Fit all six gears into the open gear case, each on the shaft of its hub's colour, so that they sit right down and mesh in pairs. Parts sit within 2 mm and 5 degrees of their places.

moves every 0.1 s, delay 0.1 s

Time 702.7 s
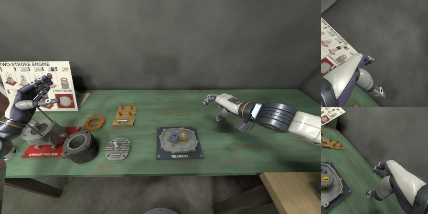C545 R556596344478590538456457578062t515508624i524585626m506585625r490540566l478539560e640555253 L399563337577489563563531428096t515512623i521394624m504394625r487393622l472396602e393621222

done
